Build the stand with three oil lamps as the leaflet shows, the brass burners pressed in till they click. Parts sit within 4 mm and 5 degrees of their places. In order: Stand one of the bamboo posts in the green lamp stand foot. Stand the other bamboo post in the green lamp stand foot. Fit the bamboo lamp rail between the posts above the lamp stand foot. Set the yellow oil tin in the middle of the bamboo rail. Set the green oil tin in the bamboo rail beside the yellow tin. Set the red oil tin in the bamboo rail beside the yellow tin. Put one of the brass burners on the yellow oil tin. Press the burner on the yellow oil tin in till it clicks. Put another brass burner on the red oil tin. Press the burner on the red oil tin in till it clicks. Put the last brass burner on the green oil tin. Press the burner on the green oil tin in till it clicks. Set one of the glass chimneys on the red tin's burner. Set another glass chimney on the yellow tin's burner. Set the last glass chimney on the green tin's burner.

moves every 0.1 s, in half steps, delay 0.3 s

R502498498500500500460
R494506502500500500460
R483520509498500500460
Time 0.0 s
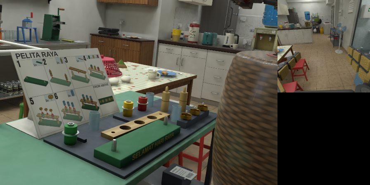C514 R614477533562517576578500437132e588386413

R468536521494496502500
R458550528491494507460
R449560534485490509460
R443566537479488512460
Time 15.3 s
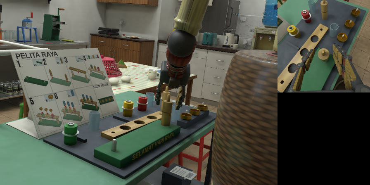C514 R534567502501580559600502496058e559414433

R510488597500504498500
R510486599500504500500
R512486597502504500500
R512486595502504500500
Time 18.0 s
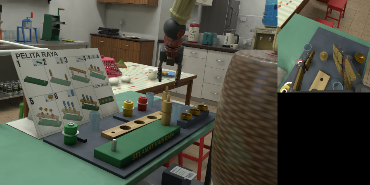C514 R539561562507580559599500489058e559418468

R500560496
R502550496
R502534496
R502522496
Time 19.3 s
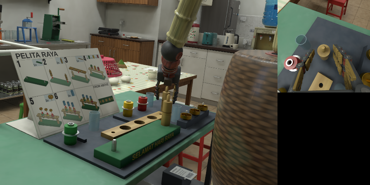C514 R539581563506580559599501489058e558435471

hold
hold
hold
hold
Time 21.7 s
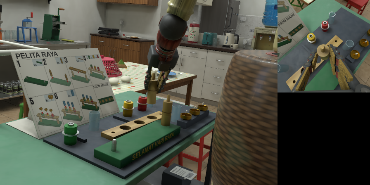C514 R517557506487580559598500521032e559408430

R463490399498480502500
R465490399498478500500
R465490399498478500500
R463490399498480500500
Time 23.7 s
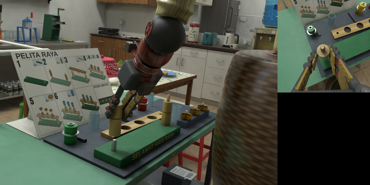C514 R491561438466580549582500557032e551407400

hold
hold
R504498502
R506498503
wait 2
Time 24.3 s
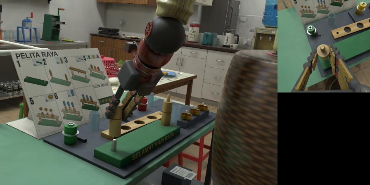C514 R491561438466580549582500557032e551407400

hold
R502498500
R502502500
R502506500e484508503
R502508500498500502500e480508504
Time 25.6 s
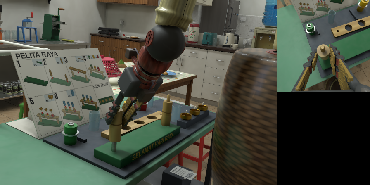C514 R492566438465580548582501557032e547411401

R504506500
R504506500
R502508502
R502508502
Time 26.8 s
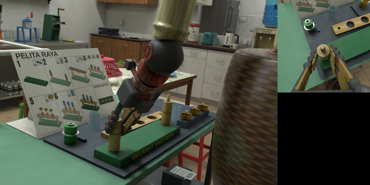C514 R492573438465580549582501557032e543416402

R502496500
hold
hold
hold
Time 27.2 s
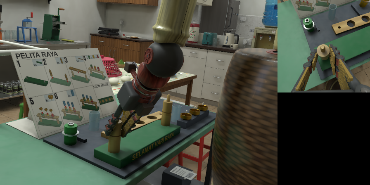C514 R492574438465580549582501557032e542417402

hold
hold
R504496500500500500540
R504498500500500500540
R502498500500500500540
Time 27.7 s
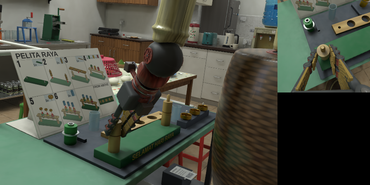C514 R492574438465580548582501557032e542417402

R502496500500500500540
R502496500500500500540
R504496502500500500540
R504498502500500500534
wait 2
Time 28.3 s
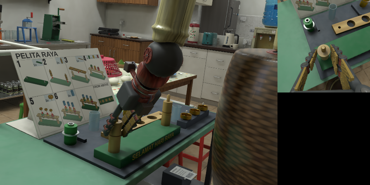C514 R492574438465580548582501557050e542417402

hold
hold
hold
R502492500e492496501
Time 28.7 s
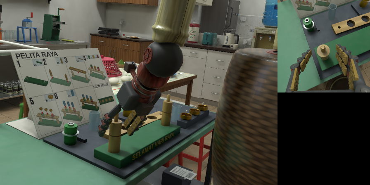C514 R492574438465580548582501557079e542417402

R504482500
R504466502
R507444507
R507424517498504502500
R515428539496510500500
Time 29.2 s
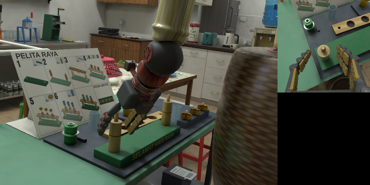C514 R492572438465580548582501557079e543414402

R523442560492518499500
R529466578488528499500
R531486586486534499500
R534496587486536499500
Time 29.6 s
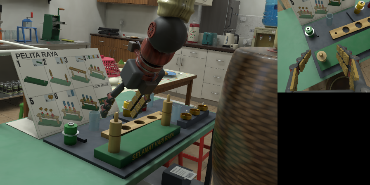C514 R494558444467581548585503553079e549401405

R534494587486536499500
R535494585486538499500
R535496585486538499500
R533496585486536499500
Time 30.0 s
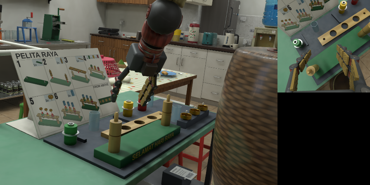C514 R500555461479587545595507531079e549397417

R534496587486536499500
R533496585486536499500
R533496583486536499500
R533494585488536499500
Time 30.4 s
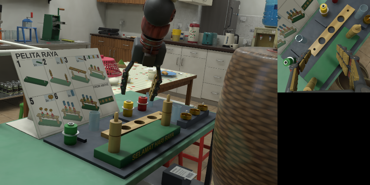C514 R507555480490592539600509504079e545394432

R533494585488536499500
R531494582486534499500
R529496580486532499500e502506576
R529504582488534501500
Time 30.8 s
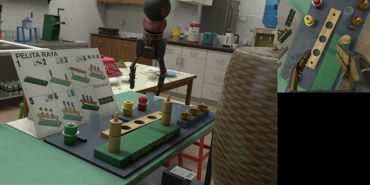C514 R513555498500595530597507477079e540390452

R529512580488534501500
R526538572488532499500
R520566565490526501500
R514578543494516501500
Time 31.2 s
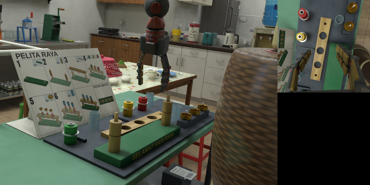C514 R520556515506598519588504453079e543393468

R508572523
R505554508
R502538500
R498522498
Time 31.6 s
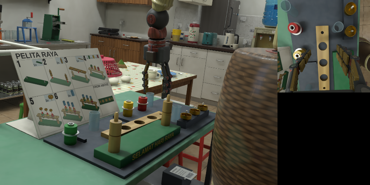C514 R524570527509599510579499439079e543409480

R500514496
hold
hold
hold
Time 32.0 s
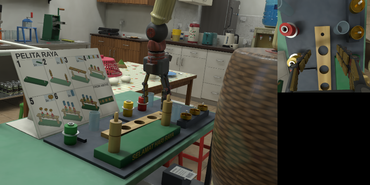C514 R524578528509599511580500440079e541414483

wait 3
R498496496
R498496494
hold
hold
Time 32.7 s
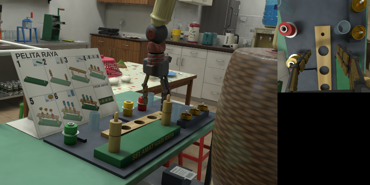C514 R524579528508599511580500440079e541414483

R500496498
hold
R500506498
R500524498
R500542498
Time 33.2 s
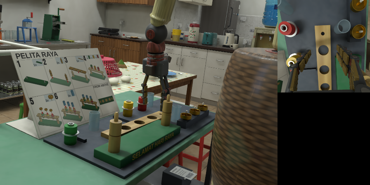C514 R524579528508599511580500440079e541414482

R500550498
R500544498
R502532496
R500516496
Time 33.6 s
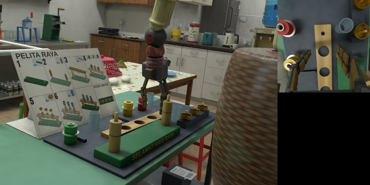C514 R523585528508599511580500440079e540421485

hold
R500498498
hold
hold
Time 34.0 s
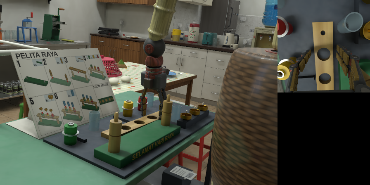C514 R523592528508599511580500440079e539426486

R500496498502500500468
hold
hold
hold
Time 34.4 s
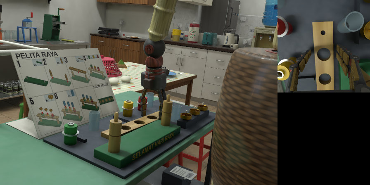C514 R523592528508599511580500440079e539426486

hold
hold
hold
hold
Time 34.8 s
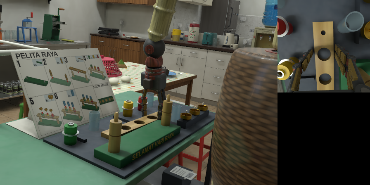C514 R523592528508599512580500440061e539426486

hold
hold
R502490498
R502478498
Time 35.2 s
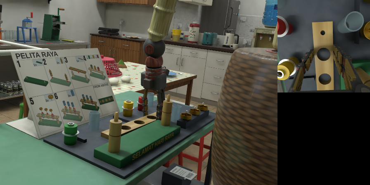C514 R523592528509599512580500440057e539426486

R500458496
R499438494
R499420490
R499406484
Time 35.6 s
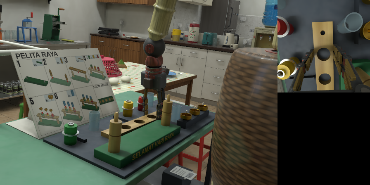C514 R523590528509599512580500440057e539422485

R496402474498500500500
R491404463498498500500
R486414449
R480428433498496500500
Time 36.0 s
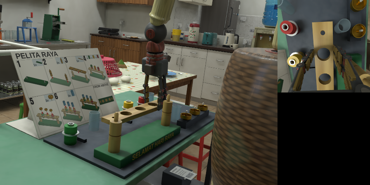C514 R523573526508599512580501440057e542407478

R477442420
R476454412498496500500
R477464416
R480478429
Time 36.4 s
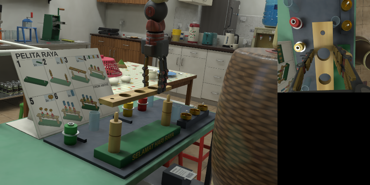C514 R519556515508599512581501442057e541392466

R488490449
R493500470
R499504486
R501506494
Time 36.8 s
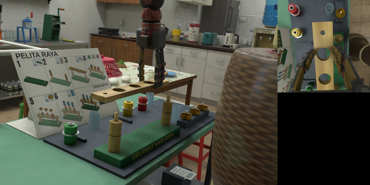C514 R514550499508599513582501443057e539386457

R502504498
R504502498
hold
hold
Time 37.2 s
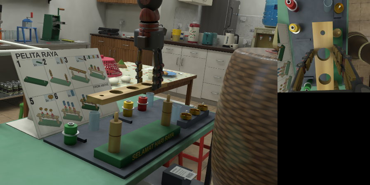C514 R513551496508599512582500443057e538387456

hold
hold
hold
hold
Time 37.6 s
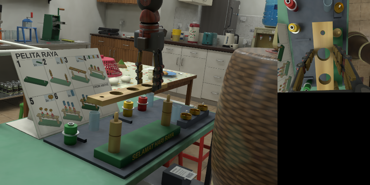C514 R514552496508599512582500443057e537387456

R504498500
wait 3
R515498489e506506496
R528498480498498500500
R540500473
R540498473
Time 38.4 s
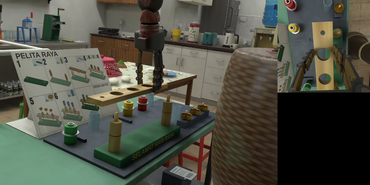C514 R514552496508599512582500443057e538387456

R538506475
R528506480
R519502486
R511500491
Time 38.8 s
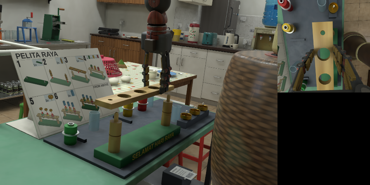C514 R522553491508599511582500443057e541386455

R508500495
hold
hold
R502496498
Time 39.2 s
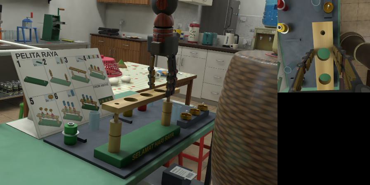C514 R525554489508599511582500443057e542387455

hold
R504498498
R504502498500502502500
R504504498
R502506498
R502508498
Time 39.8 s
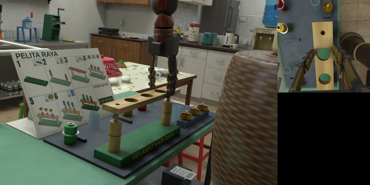C514 R525555489508599511582500443057e542387455

R502508498
R502508498
R502508498
R504508496
